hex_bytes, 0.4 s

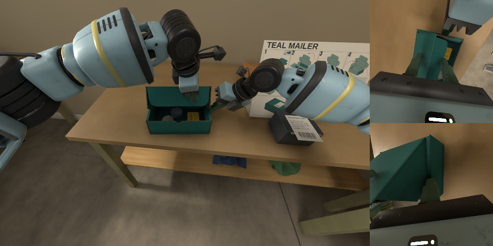R 106 347 389, -51 81 29, 86 47 20, 0. L 31 276 389, 20 91 37, 1 38 -93, 46. Base. Head 0 48. Camera 438, 0 74 67, 100 0 0

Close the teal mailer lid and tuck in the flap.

800800800800800800FFF7DC9178C7A71805883976800800800800800
